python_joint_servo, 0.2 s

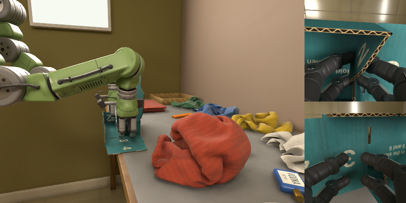R joints 3 7 24 77 152 136 43, 520 -130 34, 1 37 -93, 1 93 37, 16, tips 18 -16 146, 18 15 146, -18 15 147, -18 -16 147. L joints -13 2 34 69 48 -132 -28, 511 96 17, 1 0 -100, -2 100 0, 0, tips 18 7 145, 18 -6 145, -18 -6 146, -18 7 146. Torso joints 768. Base. Camera 428 -741 241, 30 94 -16, 95 -30 0
right.servo_j([0.055, 0.121, 0.413, 1.339, 2.647, 2.373, 0.752])
right.gripper.move(0.016)
right.move_thumb(0.018, -0.016, 0.146)
right.move_index(0.018, 0.015, 0.146)
right.move_middle(-0.018, 0.015, 0.147)
right.move_ring(-0.018, -0.016, 0.147)
left.servo_j([-0.230, 0.043, 0.591, 1.202, 0.839, -2.300, -0.482])
left.gripper.move(0.000)
left.move_thumb(0.018, 0.007, 0.145)
left.move_index(0.018, -0.006, 0.145)
left.move_middle(-0.018, -0.006, 0.146)
left.move_ring(-0.018, 0.007, 0.146)
torso.move(0.768)
base.move(0.000, 0.000, 0.000)

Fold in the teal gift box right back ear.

right.servo_j([-0.010, 0.145, 0.391, 1.335, 2.674, 2.330, 0.841])
right.move_thumb(0.018, -0.016, 0.147)
right.move_index(0.018, 0.016, 0.146)
right.move_middle(-0.018, 0.017, 0.147)
right.move_ring(-0.018, -0.016, 0.146)
left.servo_j([-0.229, 0.049, 0.562, 1.189, 0.820, -2.267, -0.499])
left.gripper.move(0.001)
left.move_thumb(0.018, -0.013, 0.134)
left.move_index(0.018, 0.023, 0.127)
left.move_middle(-0.018, 0.027, 0.126)
left.move_ring(-0.018, -0.024, 0.127)
torso.move(0.767)
